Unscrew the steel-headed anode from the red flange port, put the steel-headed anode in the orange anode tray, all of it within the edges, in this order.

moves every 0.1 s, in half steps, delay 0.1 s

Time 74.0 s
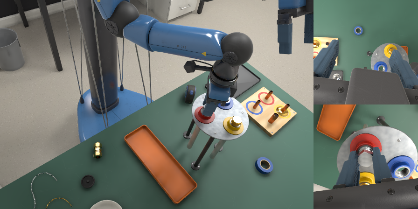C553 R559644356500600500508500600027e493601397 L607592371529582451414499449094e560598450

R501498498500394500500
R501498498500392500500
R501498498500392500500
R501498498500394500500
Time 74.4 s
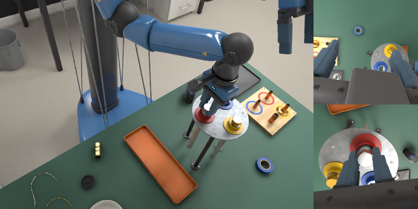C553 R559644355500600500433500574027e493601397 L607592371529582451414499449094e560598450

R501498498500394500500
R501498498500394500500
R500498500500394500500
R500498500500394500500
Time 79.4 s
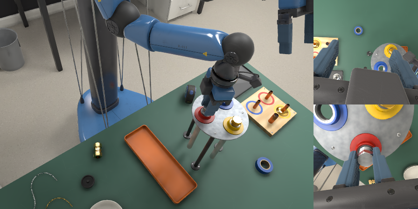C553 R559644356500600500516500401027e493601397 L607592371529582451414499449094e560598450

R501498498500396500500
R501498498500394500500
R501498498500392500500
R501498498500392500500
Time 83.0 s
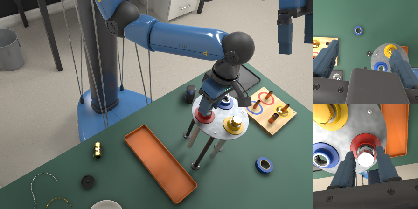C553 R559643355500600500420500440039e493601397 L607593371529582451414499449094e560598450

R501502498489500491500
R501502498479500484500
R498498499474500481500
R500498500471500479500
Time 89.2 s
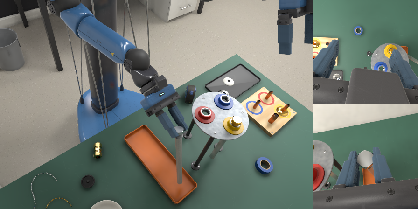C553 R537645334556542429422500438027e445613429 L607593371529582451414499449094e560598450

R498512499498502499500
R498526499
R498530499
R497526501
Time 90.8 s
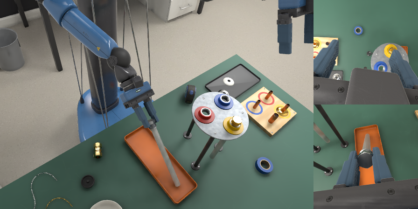C553 R519671357550557435421500439027e429609439 L607592371529582451414499449094e560598450

R478586531514500512500
R486590520515500511500
R494592510513500510500
R499586502513500510500
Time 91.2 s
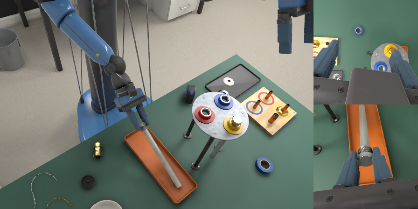C553 R513689364546566441421500439027e430609438 L607592371529582451414499449094e560598450

R500572500511500509500
R499556502508500507500
R499538502506500506500
R501524503
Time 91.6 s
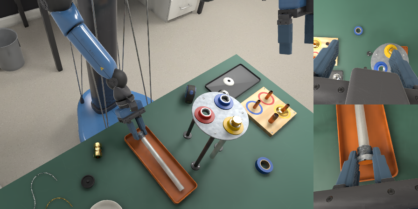C553 R513706364542572445421500438027e439612432 L607593371529582451414499449094e560598450

R501512503
hold
R499500502503500502500
hold
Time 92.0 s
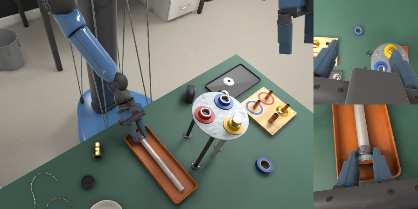C553 R513709364542573446421500439027e441612431 L607592371529582451414499449094e560598450

hold
R499500502500500500529
hold
hold
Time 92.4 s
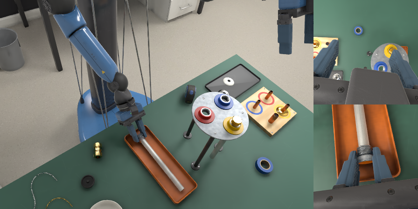C553 R513709364541574447421500439027e441612431 L607593371529582451414499449094e560598450

hold
hold
hold
R500498500
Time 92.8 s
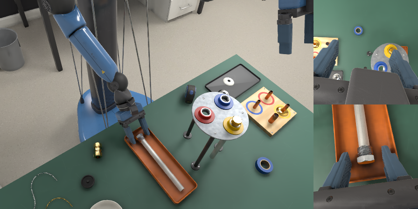C553 R513709364541574447421500438056e441612431 L607592371529582451414499449094e560598450

R500480500
R499456502
R496432507
R491416511
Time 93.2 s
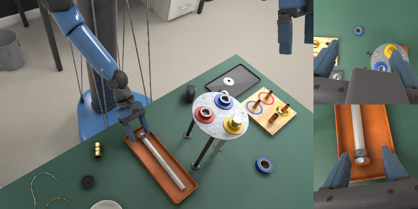C553 R513704364541574447421500439056e438612433 L607593371529582451414499449094e560598450

R486412517
R483416522
R484436521
R489458515
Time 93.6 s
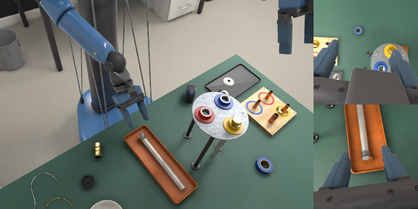C553 R510686368541574447421500438056e427608440 L607592371529582451414499449094e560598450

R494480506
R499494502
R500500500
hold
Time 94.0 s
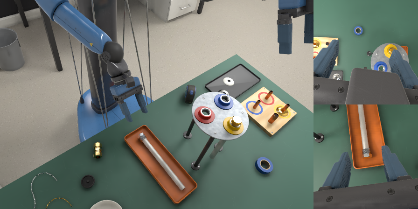C553 R509680370541574447421500438056e423606442 L607592371529582451414499449094e560598450

hold
hold
hold
hold
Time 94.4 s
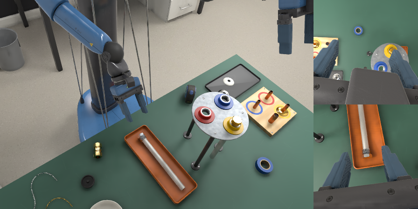C553 R509680370541574447421500439056e423606442 L607592371529582451414499449094e560598450

hold
hold
hold
hold
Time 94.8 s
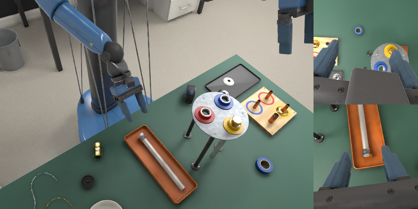C553 R509680370541574447421500439056e423606442 L607592371529582451414499449094e560598450

done
